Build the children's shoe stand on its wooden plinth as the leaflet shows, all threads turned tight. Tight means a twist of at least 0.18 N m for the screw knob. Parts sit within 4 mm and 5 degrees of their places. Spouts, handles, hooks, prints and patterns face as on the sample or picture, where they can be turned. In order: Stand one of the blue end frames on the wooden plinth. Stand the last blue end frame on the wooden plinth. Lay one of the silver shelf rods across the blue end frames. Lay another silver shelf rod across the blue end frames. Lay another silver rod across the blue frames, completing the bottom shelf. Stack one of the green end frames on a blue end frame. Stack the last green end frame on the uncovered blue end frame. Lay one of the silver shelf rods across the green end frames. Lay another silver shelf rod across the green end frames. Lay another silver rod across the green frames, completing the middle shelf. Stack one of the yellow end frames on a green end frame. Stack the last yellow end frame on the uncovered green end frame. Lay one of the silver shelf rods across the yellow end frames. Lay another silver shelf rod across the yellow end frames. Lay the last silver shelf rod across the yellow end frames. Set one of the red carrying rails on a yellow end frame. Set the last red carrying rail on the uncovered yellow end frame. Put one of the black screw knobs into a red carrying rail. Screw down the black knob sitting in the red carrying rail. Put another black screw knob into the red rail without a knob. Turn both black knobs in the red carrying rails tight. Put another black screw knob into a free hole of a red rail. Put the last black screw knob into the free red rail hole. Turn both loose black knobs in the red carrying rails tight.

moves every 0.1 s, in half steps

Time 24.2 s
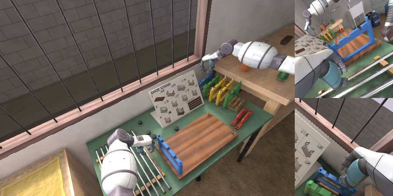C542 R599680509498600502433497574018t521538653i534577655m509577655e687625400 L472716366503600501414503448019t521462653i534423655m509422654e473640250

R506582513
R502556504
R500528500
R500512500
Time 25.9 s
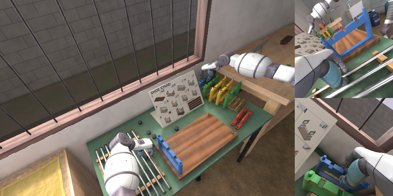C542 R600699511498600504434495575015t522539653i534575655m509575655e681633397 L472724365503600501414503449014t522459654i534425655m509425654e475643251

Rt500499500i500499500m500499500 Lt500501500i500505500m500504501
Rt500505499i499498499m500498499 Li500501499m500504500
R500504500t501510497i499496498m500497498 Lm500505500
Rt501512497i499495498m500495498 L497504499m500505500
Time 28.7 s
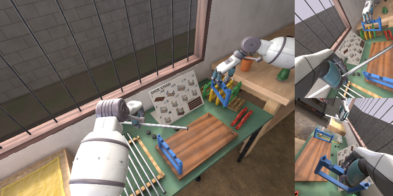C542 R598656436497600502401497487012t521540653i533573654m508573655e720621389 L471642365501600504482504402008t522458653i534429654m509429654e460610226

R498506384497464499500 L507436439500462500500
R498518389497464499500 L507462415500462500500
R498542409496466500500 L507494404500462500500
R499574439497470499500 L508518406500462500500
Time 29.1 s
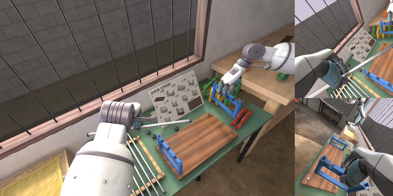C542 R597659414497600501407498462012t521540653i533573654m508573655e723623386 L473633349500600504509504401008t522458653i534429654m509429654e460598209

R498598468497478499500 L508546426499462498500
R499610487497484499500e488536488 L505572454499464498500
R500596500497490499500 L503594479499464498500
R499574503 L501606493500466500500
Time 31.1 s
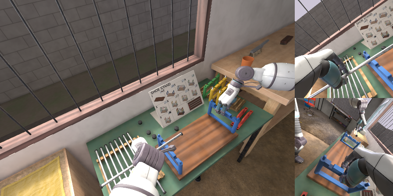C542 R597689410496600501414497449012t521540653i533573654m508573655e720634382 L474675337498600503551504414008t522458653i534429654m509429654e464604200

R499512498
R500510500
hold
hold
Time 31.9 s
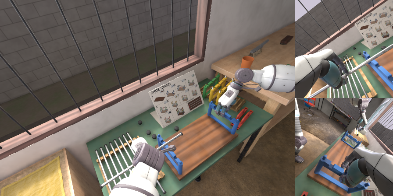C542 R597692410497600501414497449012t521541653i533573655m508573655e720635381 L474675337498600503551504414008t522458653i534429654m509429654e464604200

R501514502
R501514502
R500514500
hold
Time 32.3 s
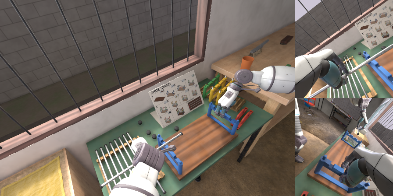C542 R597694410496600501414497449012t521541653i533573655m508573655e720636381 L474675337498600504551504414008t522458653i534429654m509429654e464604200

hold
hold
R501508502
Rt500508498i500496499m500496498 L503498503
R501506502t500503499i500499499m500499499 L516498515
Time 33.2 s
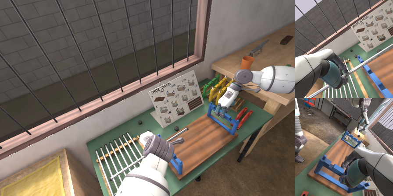C542 R597694410497600501414498449015t521539653i534575655m509575654e720636381 L485676346499600503551504414008t522458653i534429654m509429654e465617211

R501498502t500497500i500503500m500503500 L585500575e515582601
R500480500t500493500i500508500m500508500 L587502575e520576605
R503460501 L587502575e526570605
R510448507t500497500 L587504575e531568607
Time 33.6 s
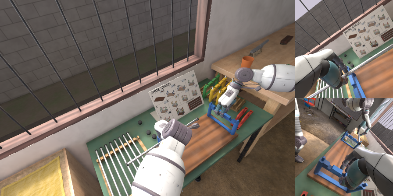C542 R597690410497600501414498449028t521533653i534581655m509582654e720634381 L503676362499600503551503414008t522458653i534429654m509429654e469633232

R520444515t500504500i500497500m500498500 L587502575e536560607
R545454532497502499500t501503500i500498500m500499500 L589506574e540556607
R570464552499506498500t501507499i500497499m500497499 L587506575e544548605
R586476564499506498500t500502500i500498500m500498500 L589508574e548544601
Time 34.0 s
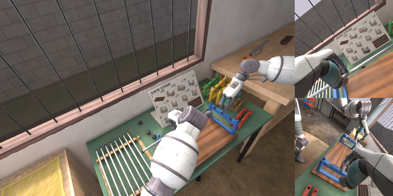C542 R606680417497600501413498451023t522536653i534580654m509581654e726627382 L522677378499600503551503414008t522458653i534429654m509429654e477645255

R589484565499506498500t500501500i500499500m500499500 L587510575e551538598
R589488565499506498500t500504499i500497499m500498499 L583516570e552534590
R589490565500506496500t500501500i500499500m501498500 L573522563502502499500e550530576
R586490564500506496500t500502500i500499500m500499500 L551528545e539524546
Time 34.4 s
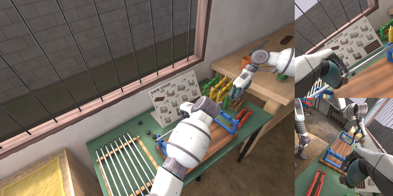C542 R625677430499600501411499455017t522540652i534577654m509578654e735620380 L539681392499600503551503414008t522458653i534429654m509429654e488652274

R578490559501506497500t500505499i500497500m500498500 L529532524e524516520
R563490546t500499500i500501500m500500501 L510520507
R543494531i500501501 L502508499
R523498516
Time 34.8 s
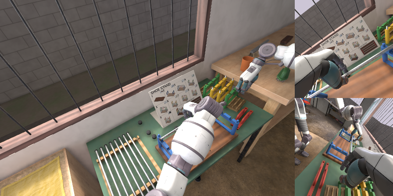C542 R638675440499600501410500457017t522540652i534577654m509578655e739616378 L543685396499600504550504414008t522458653i534429654m509429654e492654277

Rt500498501
hold
hold
L502506499
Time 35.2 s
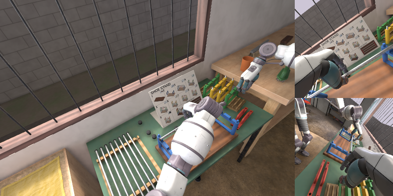C542 R639675441500600501410500457019t521538653i534577655m509578655e739615378 L543685396499600504550504414008t522458653i534429654m509429654e492654276

L501514497
L501520497498500501500
L502518499
L502516499
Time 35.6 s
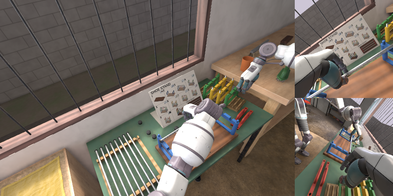C542 R639675441500600501410500457019t521538653i534577655m509578655e739615378 L543689395498600503550503414008t522458653i534429654m509429654e492656276

L502514499
L500514500
L500514500
hold
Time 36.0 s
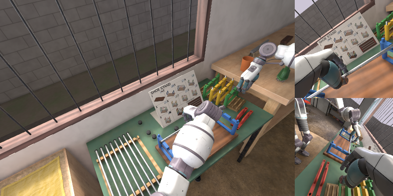C542 R639675441500600501410500457019t521538653i534577655m509578655e739615378 L543692395498600503550503414008t522458653i534429654m509429654e493657275

Lt500490497m500506497
L500498500
hold
L500500500t500492498i499504499m499504498
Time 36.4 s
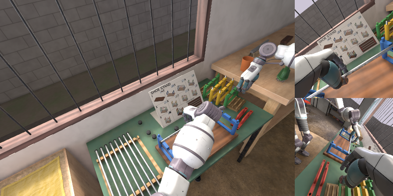C542 R639675441500600501410500457019t521538653i534577655m509578655e739615378 L543693395498600503550503414008t522458653i534429654m509429654e493657275

L500502500t500497500i500501500m500501500
L500506500t500501500i500499500m500499500
hold
Li500499500m500499500
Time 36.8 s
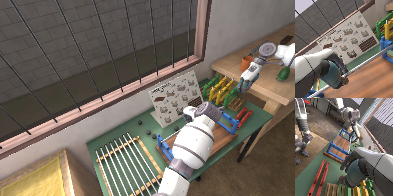C542 R639675441500600501410500457019t521538653i534577655m509578655e739615378 L543694395498600503550503414011t522459653i534428654m509428654e493657274

Lt500501500i500499500m500499500
L500496500t500503500i500497500m500497500
L500478500t500507500i500493500m500492500
L497454499t500506500i500493500m500492500e487482510
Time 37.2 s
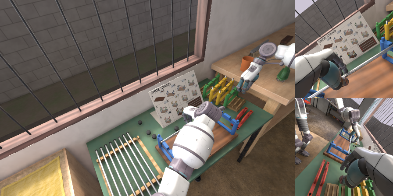C542 R639675441500600501410500457019t521538653i534577655m509578655e739615378 L543692395499600503550503414018t521463653i534424654m509424654e493657275

L481432491501504502500t500503500i500495500e469468503
L460422481500512500500t500496500i500501500m500502500e453456484
L434434471500522500500t500494499m500503500e436448452
L415450464500532500500t500497500i500500501m500501500
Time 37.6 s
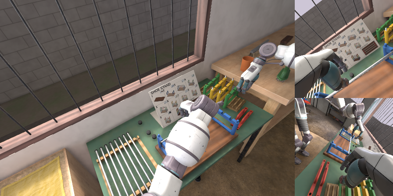C542 R639675441500600501410500457019t521538653i534577655m509578655e739615378 L536677392498600504543505410020t522462653i534422654m509422654e484649271

L411474459497538499500i500499500m499500500
L414486460499540498500t500496499i500502499m500502499
L417494463499540498500t500499500i500502500m500501500
L417500463499540498500t500498500i500502500m500501500
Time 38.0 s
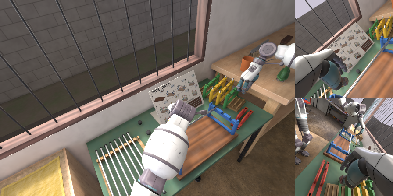C542 R639675441500600501410500457019t521538653i534577655m509578655e739616378 L518673384499600504517504401017t522459653i534423654m509423654e471637253

L418502465499540498500t500495498i499503499m500502499e459436424
L417502463499540498500t500501500i500501500m500500501e464436431
L415500464499540498500i500499501m500500501e470440439
R500500500 L417502463499540498500
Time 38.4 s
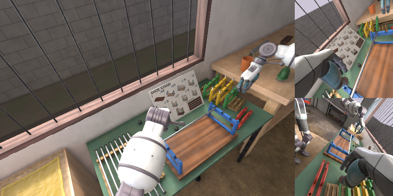C542 R639675441500600501410500457019t521538653i534577655m509578655e739615378 L501673377500600503488503401016t521459653i533424655m509423655e464624239

L417502463499540498500i500499500
L418502465501540497500
L418508465502540499500
L421520466500538500500
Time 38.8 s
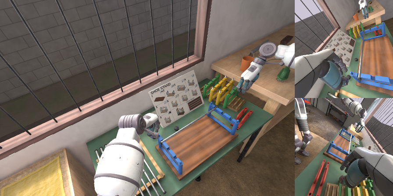C542 R639675441500600501410500457019t521538653i534577655m509578655e739615378 L484674369501600504460504409017t521461653i533423655m509423655e461617232

L424534469497538499500
L432546472497540499500
L443560476500540500500
L456572481500540500500
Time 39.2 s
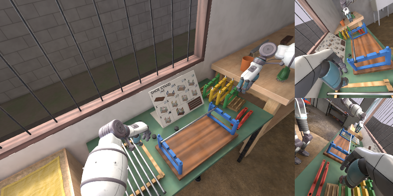C542 R639675441500600501410500457019t521538653i534577655m509578655e739615378 L469683363503600503436504423017t521461653i533423655m509423655e462619233

L470586487498540501500e511532543
L481596493499538503500e514534551
L490602498499530503500
L497604499499522503500
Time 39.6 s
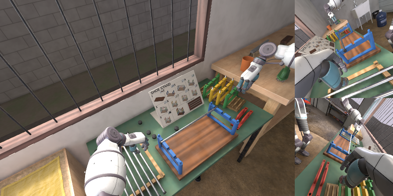C542 R639675441500600501410500457019t522538653i534577655m509578655e739615378 L465703361503600502418504443017t521461653i533423655m509423655e466627242

L500586500498512501500
L500558500498506501500
L500528500
hold
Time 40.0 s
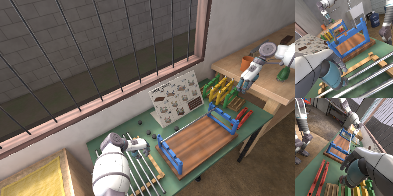C542 R639675441500600501410500457019t521538653i534577655m509578655e739615378 L465716360503600501415504448017t521461653i533423655m509423655e469633247

hold
hold
L500508500501500502500
L498516501
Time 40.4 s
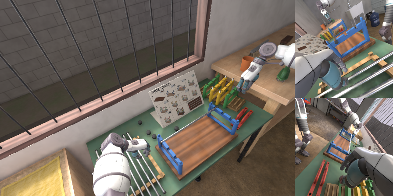C542 R639675441500600501410500457019t521538653i534577655m509578655e739615378 L465717360502600501415503448017t521461653i533423655m509423655e469633247

L498522501
L498524501
L500526500
L502526499t500499500i500502500m500502500
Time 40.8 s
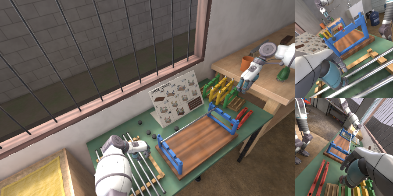C542 R639675441500600501410500457019t522538653i534577655m509578655e739615378 L465722360502600501415503448017t521461653i533423655m509423655e470636248

L500518500t500496500i500505500m500506500
L497510497i500505500
Lt500502501i500505500m500506500e497494499
Lt500503500i500505500m500501499
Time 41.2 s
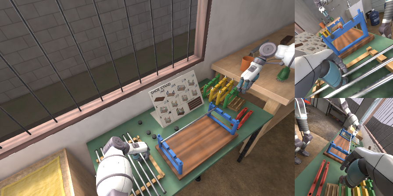C542 R639675441500600501410500457019t522538653i534577655m509578655e739615378 L465724360502600502415503448010t521458653i534427655m509428655e471636249

Lt500497499i500502499m500503498
Lt501491498i499502499m500504498
L497502499t501488497i499503498m499506498
Li499504498
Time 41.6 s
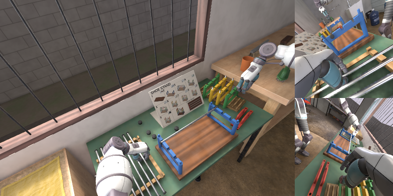C542 R639675441500600501410500457019t522538653i534577655m509578655e739615378 L465724360502600501415503448008t522457653i533428655m509428655e471636249

L500498500i499506498m499507497
L500480500
L500456500
L498424501502496499500
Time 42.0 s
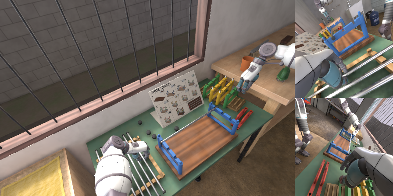C542 R639675441500600501410500457019t522538653i534577655m509578655e739615378 L464720360502600501415502448008t521457653i533429654m509428655e470634247

L500404500502490499500
L500392500500482500500e473452460
L503388501500474500500e473448455
L507396501499468498500e478452451
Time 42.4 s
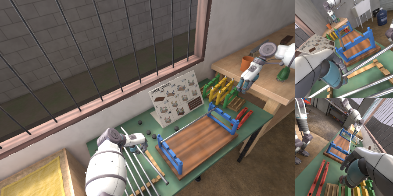C542 R639675441500600501410500457019t522538653i534577655m509578655e739616378 L464699360501600502422502438008t521457653i533428654m509429655e465625239

L512404503501464497500e482456451
L525414506502462499500
L537420509502462499500
L554430513500462500500
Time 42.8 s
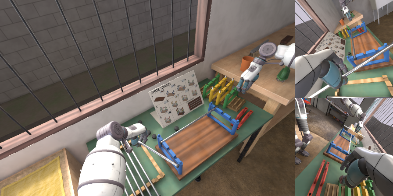C542 R639675441500600501410500457019t522538653i534577655m509578655e739616378 L469680362501600503441503419008t521457653i533428654m509429655e461617230

L567444516499462498500
L577460520502462499500
L580472521502462499500
L585484523502462499500
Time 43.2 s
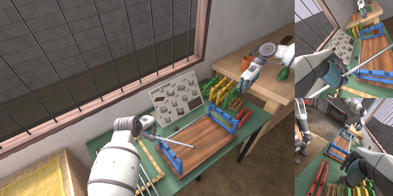C542 R639675441500600501410500457019t522538653i534577655m509578655e739616378 L484671366500600503465503406008t521457653i533428654m509429655e461614228

L588492524502462499500
L590498523501462497500
L587500522499462498500
L587500522500462500500
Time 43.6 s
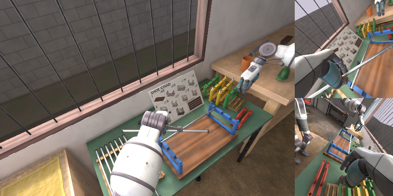C542 R639675441500600501410500457019t522538653i534577655m509578655e739616378 L502670371500600503492503400008t521457653i533428654m509429655e463621234

L588500524500462500500
L588498524500462500500e530556570
L588498524501462502500e534556579
L590500523501462502500e542560586
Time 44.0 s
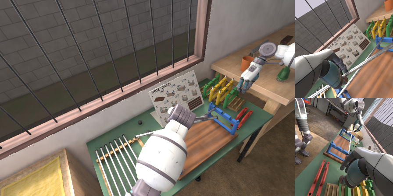C542 R639675441500600501410500457019t521538653i534577655m509578655e739615378 L521670375499600504520504402008t521457653i533428654m509429655e469632248

L590506523500462500500e551566593
L595512525500464500500e563566599
L598522526498466501500e572564599
L590542523498474501500e572560579
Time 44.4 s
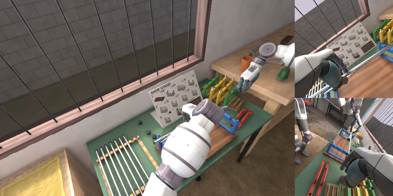C542 R639675441500600501410500457019t522538653i534577655m509578655e739615378 L540672380499600504545504411008t521457653i533428654m509429655e481646267

L573558519498482501500e562552553
L544562510e541538523
L520548504e521522502
L502526499500500500500e506508495
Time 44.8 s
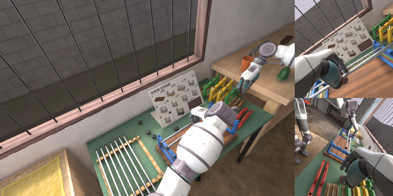C542 R639675441500600501410500457019t522538653i534577655m509578655e739615378 L551684383498600503552503415008t522457653i533428655m509429655e490654273

hold
L500500500
hold
hold
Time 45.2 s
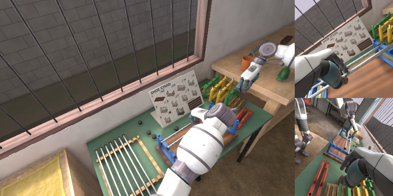C542 R639675441500600501410500457019t522538653i534577655m509578655e739615378 L551685383498600503552503415008t522457653i533428654m509429655e490655273

Lt500489497m500505498
L499504498
L499512498500502500500
L502518499498504501500
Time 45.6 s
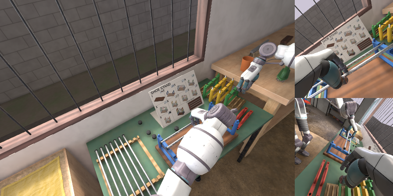C542 R639675441500600501410500457019t522538653i534577655m509578655e739615378 L551686383498600503552503414008t521457653i533428654m509429655e490655272

L502518499
L502518499500502500500
L499516498500502500500
L499514498
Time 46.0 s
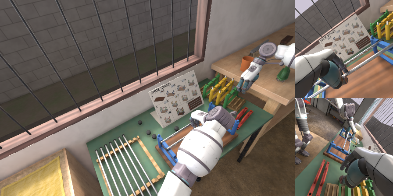C542 R639675441500600501410500457019t522538653i534577655m509578655e739615378 L551690383498600502550503413008t521457653i533428654m509429655e491656271

L500514500
L500512500
hold
hold
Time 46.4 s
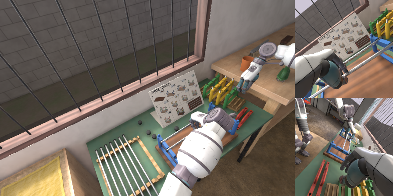C542 R639675441500600501410500457019t522538653i534577655m509578655e739615378 L551693383498600502550503413008t521457653i533428655m509429655e491657270

hold
R489502520500504500500 L500502500t500494498i500503499m500503499
R479506540500508500500 L500506500t500501500i500501500m500501500
R469508558500520500500 Li500499500m500499500
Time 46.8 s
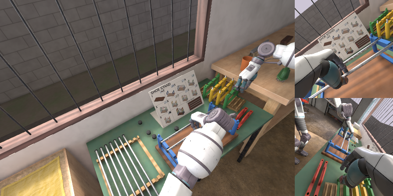C542 R637676445500600501409500459019t522538653i534577655m509578655e736617380 L551693383498600502550503413010t521458653i534428655m509428655e491657270

R466510564500532500500e467514519
R467506563500538500500e474508516 Lt500500499i500499500m500498500
R472506555501540502500 L500496500t500501500i500498500
R473504552503542501500 L500478500t500505500i500494500m500495500e493488508
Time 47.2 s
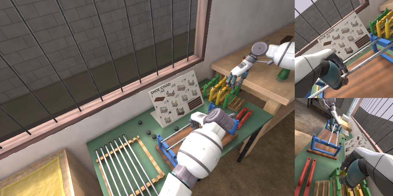C542 R631677458500600500401500483019t522538653i534577655m509578655e729620384 L551693383498600502550503413012t521459653i534426655m509427655e491657270

R473506552503542501500 L497458499t500508501i500492500m500492500e487480510
R473504552503540501500 L477438493500504500500t500506500m500493499
R476508548501538502500 L454434486500510500500t500498500i500501500m500500499
R474506545501536502500 L426440479500520500500
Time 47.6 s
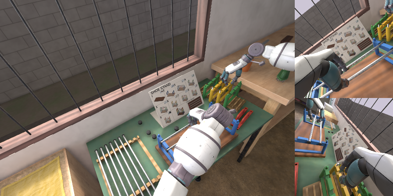C542 R626679468499600500401499512019t522538653i534577655m509578655e725622385 L546682382498600503547504412025t521465653i534420655m509420654e486651269

R475504542503534501500 L411454473500528500500m500503500e426432426
R475504547503536501500 L406470473499534498500e427426412
R474506549503540501500 L410480475499536498500e437426410
R473508552503542501500 L414490476499538498500e447430412
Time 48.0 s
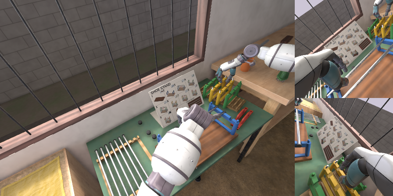C542 R620680478498600500407498537019t522538653i534577655m509578655e720624388 L528675376498600503526503403019t521461653i534422655m509423654e472637253

R473510552503540501500 L414492476499538498500e455432417
R473514552503540501500 L416496475499538498500e462434423
R472510555504540500500 L415494477501538497500
R469518558504540500500 L425498480501534497500
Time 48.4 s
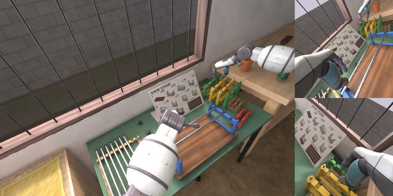C542 R615682489498600502422497562019t522538653i534577655m509578655e713626391 L510673371499600503498503400019t521461653i534423655m509423654e464623238

R466530560503534501500 L433502482501530497500
R474534549503522501500 L433504482500530500500
R486536531502512499500 L425506480500532500500
R497524512 L421510477499534498500
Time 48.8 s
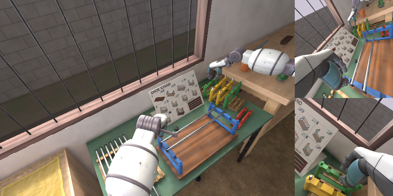C542 R610689499498600502434497575019t522538653i534577655m509578655e702630393 L495674367499600504476503403019t521461653i534423655m509423654e461615230

R499508503 L420514475499536498500
L418520476500538500500
L419528478500540500500
L423536480499540498500
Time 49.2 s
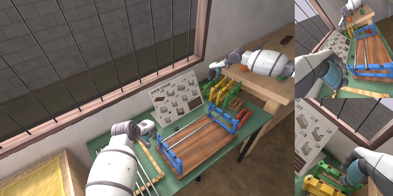C542 R610690499498600503434496575019t522538653i534577655m509578655e701630393 L479678362501600504451503413019t521461653i534423655m509423654e461613227

L428544482499538498500
L437556483500538500500e503520530
L442564483499538503500e504522538
L449576486499538503500e510532546
